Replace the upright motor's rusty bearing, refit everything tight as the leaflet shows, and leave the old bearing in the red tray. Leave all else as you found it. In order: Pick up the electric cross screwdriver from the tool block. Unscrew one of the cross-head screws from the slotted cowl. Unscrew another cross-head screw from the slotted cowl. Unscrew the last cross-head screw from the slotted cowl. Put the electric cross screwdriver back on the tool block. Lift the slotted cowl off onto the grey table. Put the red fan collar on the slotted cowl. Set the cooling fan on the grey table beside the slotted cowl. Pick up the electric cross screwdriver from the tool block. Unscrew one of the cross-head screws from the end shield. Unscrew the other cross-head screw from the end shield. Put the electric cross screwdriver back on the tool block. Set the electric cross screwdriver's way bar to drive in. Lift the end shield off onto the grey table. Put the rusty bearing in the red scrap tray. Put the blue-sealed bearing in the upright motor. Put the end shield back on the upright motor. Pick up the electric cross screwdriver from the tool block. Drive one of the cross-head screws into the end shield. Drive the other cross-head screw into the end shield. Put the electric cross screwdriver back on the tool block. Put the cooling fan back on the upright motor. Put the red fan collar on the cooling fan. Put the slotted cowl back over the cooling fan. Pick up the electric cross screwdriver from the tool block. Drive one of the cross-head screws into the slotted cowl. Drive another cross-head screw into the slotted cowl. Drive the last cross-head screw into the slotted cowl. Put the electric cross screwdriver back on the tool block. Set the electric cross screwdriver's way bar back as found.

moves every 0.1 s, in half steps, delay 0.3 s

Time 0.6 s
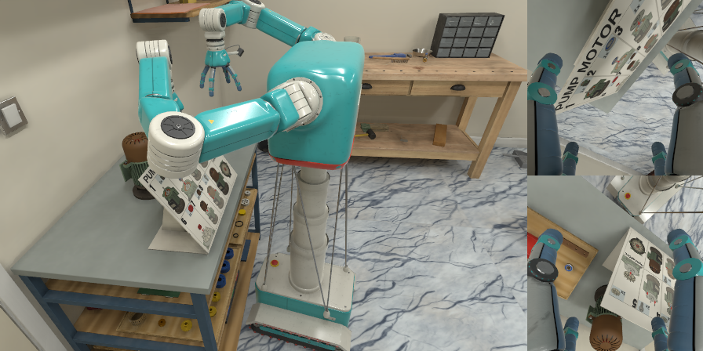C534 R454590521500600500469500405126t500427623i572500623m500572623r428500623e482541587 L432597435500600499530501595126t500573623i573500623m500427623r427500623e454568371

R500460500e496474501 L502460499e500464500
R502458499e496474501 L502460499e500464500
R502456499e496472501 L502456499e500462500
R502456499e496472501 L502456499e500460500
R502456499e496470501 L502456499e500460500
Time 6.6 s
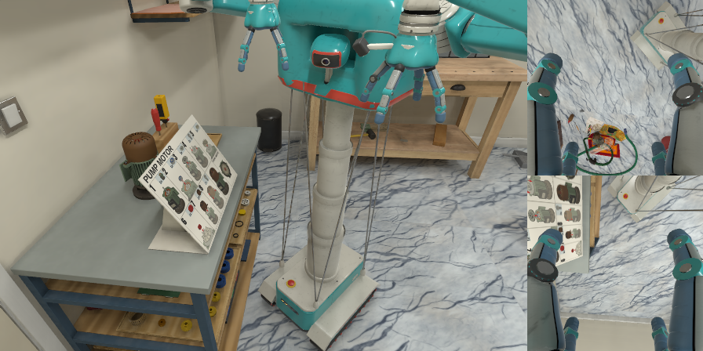C534 R495552445500600500570500429126t500427623i572500623m500572623r428500623e447518498 L561560386501600500430501571126t500573623i573500623m500427623r427500623e624532374

B489509573
B490512564
B492514550
B494515533
L497498499
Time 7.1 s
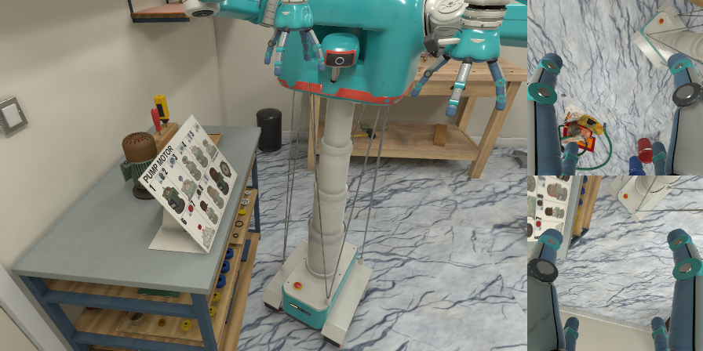C534 R513552437500600500585500447126t500427623i572500623m500572623r428500623e454517478 L591560395501600500415501553126t500573623i573500623m500427623r427500623e655532399

R496498501
hold
hold
hold
hold
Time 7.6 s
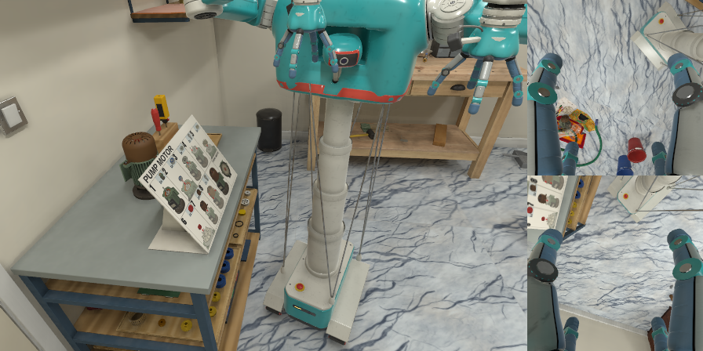C534 R517553434500600500589500454126t500427623i572500623m500572623r428500623e457517469 L599560398501600500411501546126t500573623i573500623m500427623r427500623e665532409

hold
hold
hold
B500500500
hold
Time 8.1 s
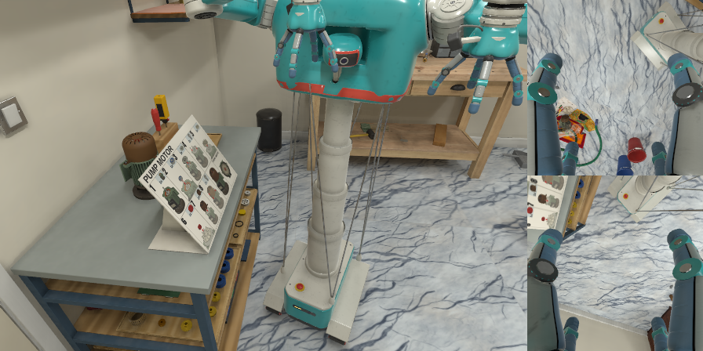C534 R518552434500600500589500454126t500427623i572500623m500572623r428500623e457517469 L599560398501600500411501546126t500573623i573500623m500427623r427500623e665532409

R496500495501500497500
R496500500500500494500
R495498504499500492500e486524503 L505496509
R489500498500500489500e482532504
R479504491501500485500e476538509
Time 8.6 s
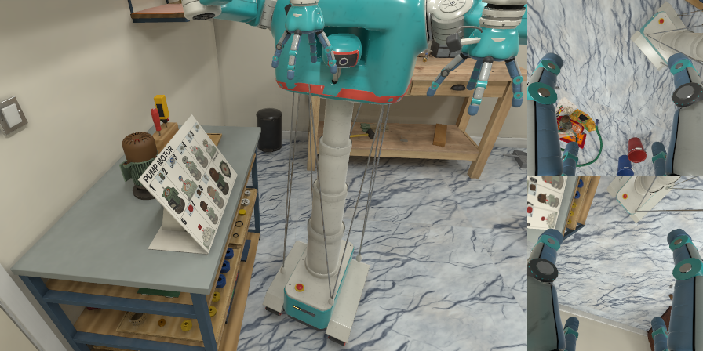C534 R517553433501600501588499453126t500427623i572500623m500572623r428500623e456518469 L598560397501600500411501546126t500573623i573500623m500427623r427500623e664532408

R474506488498500484500e473542512
R471508490497502482500e470552516
R465508492498504477500e465554520
R455510493498506477500e460560530
R445516491495508476500e461566534 L498498501
